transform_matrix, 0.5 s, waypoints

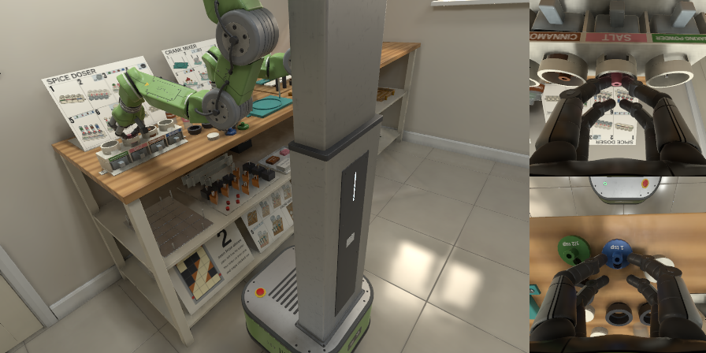R 412 -46 876, 0 0 -100, -2 100 0, 27, tips 18 -21 147, 18 22 147, -18 21 147, -18 -22 146. L 542 287 955, 70 2 -71, -2 100 1, 10, tips 19 11 148, 18 -15 147, -18 -10 146, -18 10 146. Base. Camera -499 642 1333, 61 -58 -53, -73 -68 -9
right matrix: -1.000 -0.023 0.000 0.412 -0.023 1.000 -0.002 -0.046 0.000 -0.002 -1.000 0.876; gripper: 0.027; thumb: 0.018 -0.021 0.147; index: 0.018 0.022 0.147; middle: -0.018 0.021 0.147; ring: -0.018 -0.022 0.146
left matrix: -0.711 -0.018 0.703 0.542 -0.004 1.000 0.021 0.287 -0.703 0.013 -0.711 0.955; gripper: 0.010; thumb: 0.019 0.011 0.148; index: 0.018 -0.015 0.147; middle: -0.018 -0.010 0.146; ring: -0.018 0.010 0.146
base: 0.000 0.000 0.000

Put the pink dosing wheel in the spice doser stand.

right matrix: -1.000 -0.024 -0.001 0.412 -0.024 1.000 -0.002 -0.046 0.001 -0.002 -1.000 0.876; gripper: 0.013; thumb: 0.018 -0.013 0.147; index: 0.018 0.014 0.147; middle: -0.018 0.015 0.147; ring: -0.018 -0.013 0.146
left matrix: -0.713 -0.017 0.701 0.541 -0.002 1.000 0.022 0.286 -0.701 0.014 -0.713 0.953; gripper: 0.012; thumb: 0.019 0.012 0.148; index: 0.018 -0.017 0.147; middle: -0.018 -0.012 0.146; ring: -0.018 0.012 0.146
